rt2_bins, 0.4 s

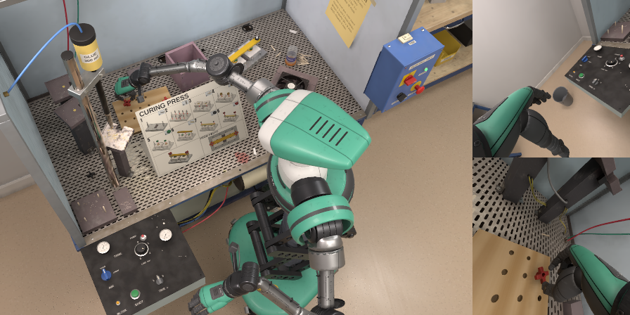R 559 -666 57, -5 -20 -98, 98 -21 0, 15, tips 15 26 124, 15 67 125, 6 44 74, -10 40 66, -21 39 60. L 410 314 254, 0 0 -100, -100 0 0, 96, tips 15 12 123, 21 -106 124, 4 -106 125, -13 -107 122, -28 -104 102. Base. Camera 490 709 1758, -16 -49 -86, -97 25 4

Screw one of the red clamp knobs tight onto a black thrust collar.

0 128 129 126 128 128 128 216 128 128 128 128 128 128 128 128 128 128 128 128 128 128 128 128 128 128 128 128 128 0 128 128 128 128 128 128 128 128 128 128 128 128 128 128 128 128 128 128
